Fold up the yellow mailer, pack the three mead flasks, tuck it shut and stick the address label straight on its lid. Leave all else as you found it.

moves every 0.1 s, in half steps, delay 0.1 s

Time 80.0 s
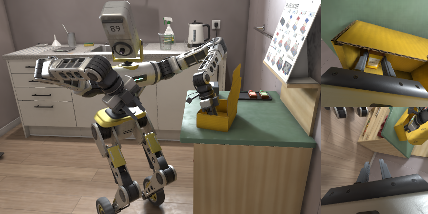C521 R479593463547582533567443547028e397559489 L559638534531594485541500591039e570562603

hold
L500500500
hold
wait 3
L499470502
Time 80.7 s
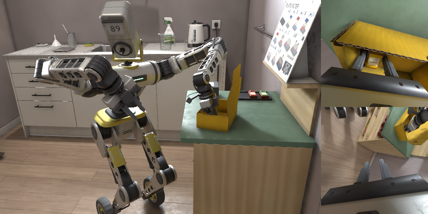C521 R479593463547582533567443547028e397559489 L559638534531594485541500591048e570562603

L496436502
L492414504
L489410514500504500506
L493434549501520498500e498486568
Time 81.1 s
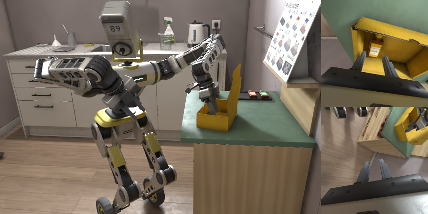C521 R479593463547582533567443547028e397559489 L558623535531594485542501591048e569558607

L506464585503538497500
L521486600501544496500
L533496602500544497500
L541500601500542497500
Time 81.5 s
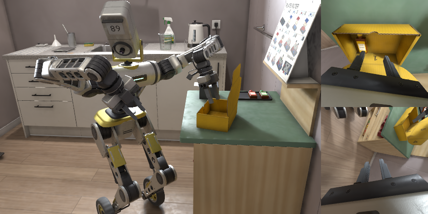C521 R479593463547582533567443547028e397559489 L560616550529593478562499579054e571562628

L548502599501540496500
L554504596503538497500
L558506594503538497500
L563508593501536496500
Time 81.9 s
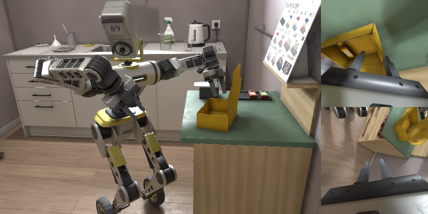C521 R479593463547582533567443547028e397559489 L571616573522592469585498553054e568588655

L567508589501532496500
L570510588503530497500
L571512587503530497500e459532534
L575512585503530497500e467510530
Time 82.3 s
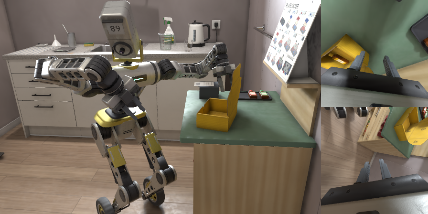C521 R479593463547582533567443547028e397559489 L586618592516592464595496530054e558608666

L576510583503530497500e478498521
L579510580501528496500e486492514
L580512579501526496500e495482509
L582512577501524498500
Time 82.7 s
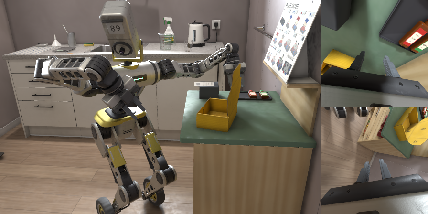C521 R479592463547582533567443547028e397558489 L603620610509592461599493508054e552609671

L583512576501524498500
L586514575503524497500
L581514569501522496500
L551508542503512497500
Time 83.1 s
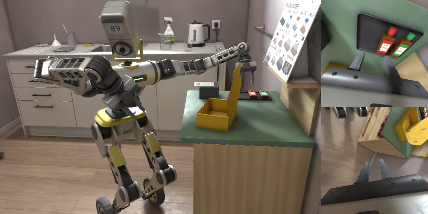C521 R479593463547582533567443547028e397558489 L621622626503591459599492489054e556603669

hold
L504500501
hold
L503506500500500500500
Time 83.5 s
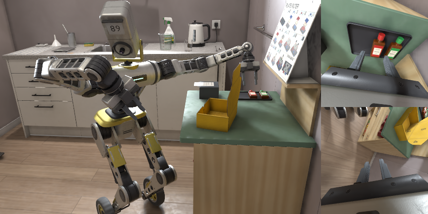C521 R479593463547582533567443547028e397558489 L625623629502592460599491486054e559599667

L508524494
L515542489
L516542487
L510536488500498500497
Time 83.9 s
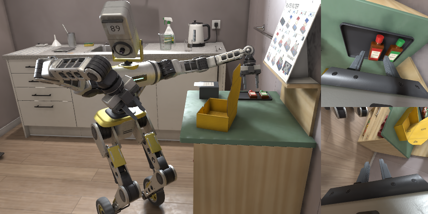C521 R479593463547582533567443547028e397558489 L628629628502592460599492486054e559599666

L503528487e497510500
L499524489500500500495
L499518489
L499516492
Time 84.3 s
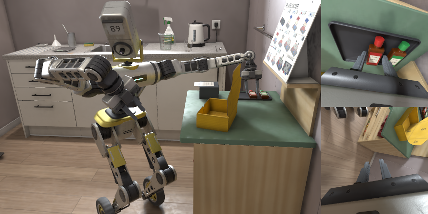C521 R479593463547582533567443547028e397559489 L628635625502592460599492486046e559600666

hold
L500504500
hold
L498500499500500500460
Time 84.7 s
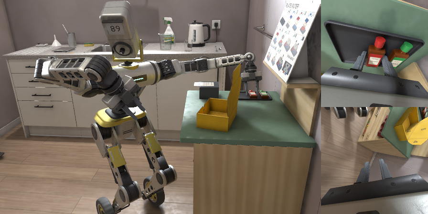C521 R479593463547582533567443547028e397559489 L628637624502592460599492486046e559600666

L498500499500500500460
L500500500500500500460
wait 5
L500472513
L494442523
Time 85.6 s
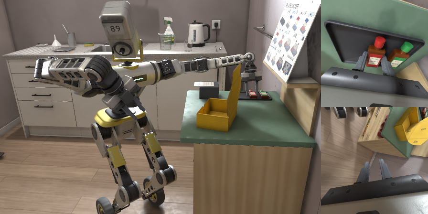C521 R479593463547582533567443547028e397559489 L628637624502592460599492486040e559600667

L479424519500496500500
L458424507500488500500
L433442487499478502500e470530524
L416464467497468503500e456532534
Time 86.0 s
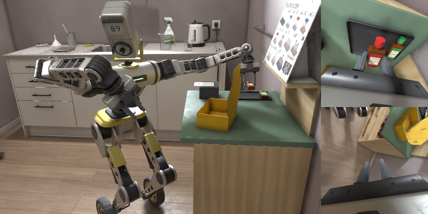C521 R479593463547582533567443547028e397559489 L623622628504592460599491490040e558601668

L411478451497464503500e455514536
L412482441499464504500
L418482433496464505500
L422486428496466505500
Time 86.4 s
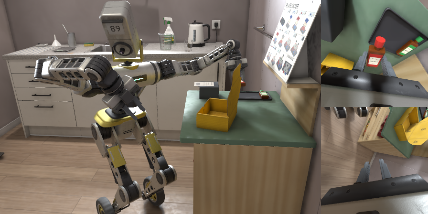C521 R479592463547582533567443547028e397559489 L605616619513592462598493516040e549605675

L425488421497466503500e508496496
L431490417497466503500e523488485
L436494414496466505500e535478477
L440496409496468505500
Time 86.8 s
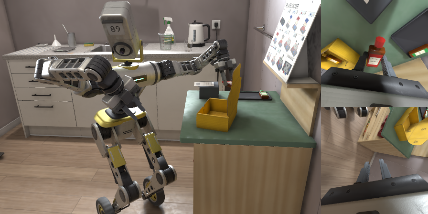C521 R479593463547582533567443547028e397559489 L588613603521591465591494542040e550604675

L444498405499470504500
L449498404499470504500
L452502404497470503500
L455504404497470503500
